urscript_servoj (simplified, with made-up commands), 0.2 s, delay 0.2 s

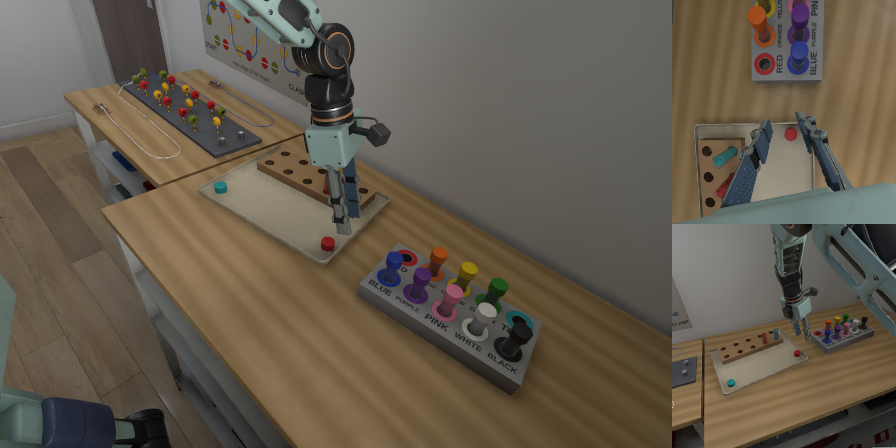R joints -50 49 -37 90 18 43 61, 579 176 101, 18 -19 -96, -75 -66 -1, 43. Torso joints 369. Base. Camera 287 -248 517, 41 64 -65, 89 -45 10
servoj([-0.8648, 0.8518, -0.6416, 1.5748, 0.3150, 0.7580, 1.0580])
rq_move(175)
set_torso([0.369])
set_base([0.000, 0.000, 0.0000])

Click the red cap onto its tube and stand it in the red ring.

servoj([-0.9319, 0.9538, -0.6642, 1.5406, 0.3801, 0.7911, 1.2955])
